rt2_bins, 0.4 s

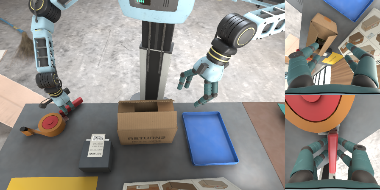R 441 -367 33, 0 0 -100, -45 -89 0, 19, tips 19 -17 132, 19 19 132, -19 18 132, -19 -18 132. L 417 211 321, 25 -24 -94, 70 71 0, 67, tips 19 41 131, 19 -41 131, -19 -42 131, -19 42 131. Base. Camera 781 127 739, -59 -15 -79, -25 97 1

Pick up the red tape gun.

0 128 127 132 128 128 128 254 128 147 116 128 97 106 128 98 106 128 158 106 128 128 128 128 128 128 103 128 128 128 128 128 128 128 128 128 128 128 128 128 128 128
